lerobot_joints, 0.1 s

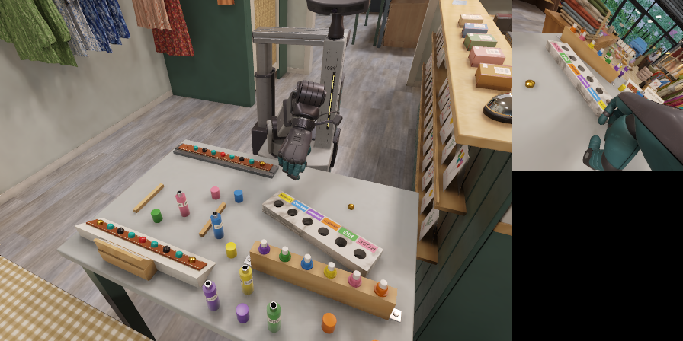R joints -23 129 107 -17 -95 22, 585 181 46, 0 0 -100, 99 -10 0, 7, tips 17 28 103, 18 65 105, 7 35 85, -8 31 77, -18 32 69. Torso joints 240. Base. Camera 1221 309 581, -73 -29 -62, -34 94 -5
{"j1.pos": -22.6, "j2.pos": 128.5, "j3.pos": 106.8, "j4.pos": -16.6, "j5.pos": -94.9, "j6.pos": 21.8, "grip.pos": 8, "thumb_x.pos": 17.1, "thumb_y.pos": 27.7, "thumb_z.pos": 103.5, "index_x.pos": 17.9, "index_y.pos": 64.9, "index_z.pos": 104.7, "middle_x.pos": 6.6, "middle_y.pos": 35.5, "middle_z.pos": 85.4, "ring_x.pos": -8.2, "ring_y.pos": 31.4, "ring_z.pos": 76.8, "little_x.pos": -17.7, "little_y.pos": 31.8, "little_z.pos": 68.8, "t1.pos": 240.4, "forward.pos": 0.0, "left.pos": 0.0, "turn_left.pos": 0.0}

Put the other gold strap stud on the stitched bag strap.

{"j1.pos": -27.6, "j2.pos": 126.7, "j3.pos": 130.8, "j4.pos": -19.0, "j5.pos": -94.1, "j6.pos": 26.4, "grip.pos": 7, "thumb_x.pos": 17.1, "thumb_y.pos": 28.7, "thumb_z.pos": 103.7, "index_x.pos": 17.8, "index_y.pos": 65.4, "index_z.pos": 104.5, "middle_x.pos": 6.5, "middle_y.pos": 35.5, "middle_z.pos": 85.3, "ring_x.pos": -8.2, "ring_y.pos": 30.8, "ring_z.pos": 77.5, "little_x.pos": -17.9, "little_y.pos": 32.3, "little_z.pos": 70.6, "t1.pos": 240.4, "forward.pos": 0.0, "left.pos": 0.1, "turn_left.pos": 0.0}
